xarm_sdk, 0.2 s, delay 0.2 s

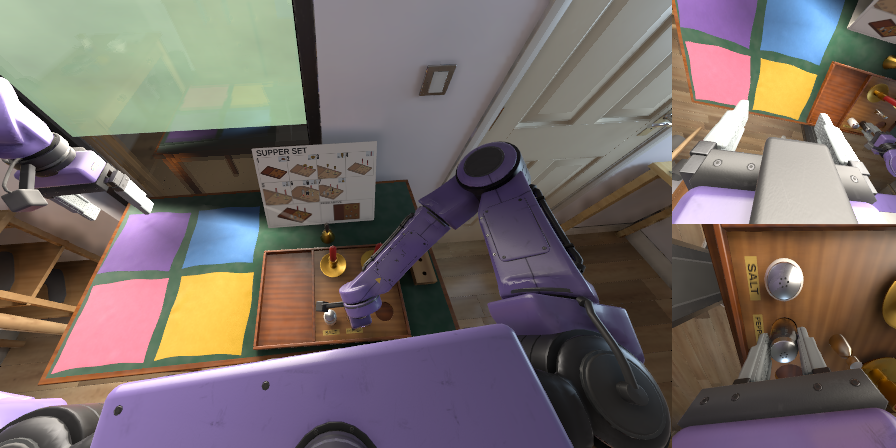R 234 -79 60, 0 0 -100, 99 11 0, 37. L 441 387 395, 0 0 -100, 0 -100 0, 94. Base. Head -8 58. Camera 119 -9 760, 53 -7 -85, -14 -99 0
right.set_servo_cartesian([234.1, -78.8, 59.5, -180.0, 0.1, 96.2])
right.set_gripper_position(333)
left.set_servo_cartesian([440.8, 387.0, 394.9, 180.0, 0.0, 0.0])
left.set_gripper_position(850)
base.move(0.0, 0.0, 0.0)
head.move(-7.9, 58.0)

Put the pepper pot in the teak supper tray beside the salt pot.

right.set_servo_cartesian([234.2, -78.7, 49.4, -179.9, 0.0, 96.3])
right.set_gripper_position(263)
left.set_servo_cartesian([440.7, 387.2, 394.9, 180.0, 0.0, 0.0])
base.move(0.2, 0.1, 0.0)
